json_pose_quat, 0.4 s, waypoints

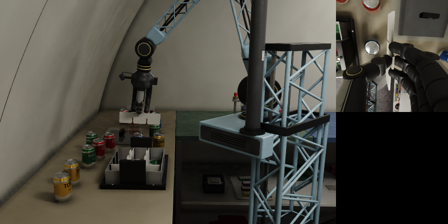R 476 301 1044, 21 -2 -98, 71 -68 17, 0, tips 0 -11 175, 30 2 176, 0 11 179, -30 3 176. Base. Camera -754 1198 1362, 74 -64 -22, -65 -76 0
{"arm": {"position": [0.476, 0.301, 1.044], "rotation": [0.052, 0.912, 0.395, 0.092], "gripper": 0.000, "thumb": [0.000, -0.011, 0.175], "index": [0.030, 0.002, 0.176], "middle": [0.000, 0.011, 0.179], "ring": [-0.030, 0.003, 0.176]}, "base": [0.000, 0.000, 0.000]}

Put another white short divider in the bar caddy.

{"arm": {"position": [0.355, 0.392, 1.038], "rotation": [0.049, 0.912, 0.396, 0.090], "thumb": [0.000, -0.005, 0.172], "index": [0.030, 0.003, 0.176], "middle": [0.000, 0.001, 0.175]}}
